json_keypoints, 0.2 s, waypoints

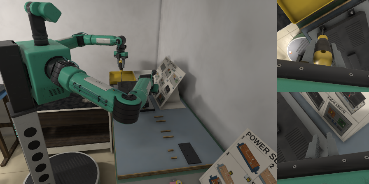R 587 -348 138, 62 36 -70, 50 -87 0, 18. L 638 80 198, 1 -1 -100, 36 -93 1, 33. Base. Camera -192 -1115 684, 58 68 -45, 77 -64 3
{"right": {"points": [512.6, -391.1, 221.9, 577.3, -331.5, 138.1, 596.3, -364.4, 138.0]}, "left": {"points": [636.8, 81.2, 318.4, 647.1, 55.7, 198.6, 628.4, 104.8, 198.1]}, "base": [0.0, 0.0, 0.000]}

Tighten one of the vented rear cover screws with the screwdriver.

{"right": {"points": [513.3, -391.0, 222.3, 577.8, -331.6, 138.2, 596.8, -364.5, 138.2]}, "left": {"points": [637.3, 79.4, 316.4, 632.0, 70.1, 196.5, 643.5, 86.4, 196.4]}, "base": [0.2, 0.7, 0.001]}
